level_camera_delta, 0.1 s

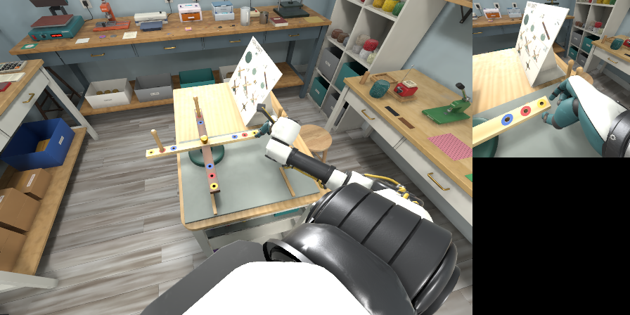R 97 555 575, -49 82 29, 51 0 86, 17, tips 15 24 124, 15 70 125, 7 43 73, -10 40 66, -21 39 59. Base. Head -37 52. Camera 668, 0 78 62, 100 0 0

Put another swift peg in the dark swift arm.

R554513516501512501499t500499500i500500500m500500500r500500500l500500500 B500500500
